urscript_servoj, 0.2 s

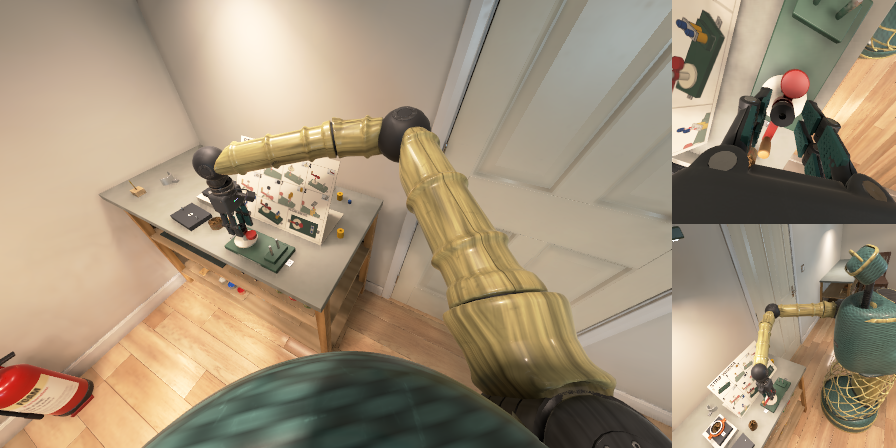R joints 101 8 77 90 100 79 -160, 704 193 100, 0 -1 -100, -86 50 -1, 42. Torso joints 583. Base. Camera 130 -16 634, 69 -14 -71, -20 -98 0
servoj([1.7542, 0.1457, 1.3452, 1.5714, 1.7537, 1.3871, -2.7976])
rq_move(159)
set_torso([0.583])
set_base([0.000, 0.000, 0.0000])

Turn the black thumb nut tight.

servoj([1.7548, 0.1461, 1.3458, 1.5710, 1.7548, 1.3878, -2.7997])
rq_move(216)
set_base([0.000, 0.000, -0.0002])
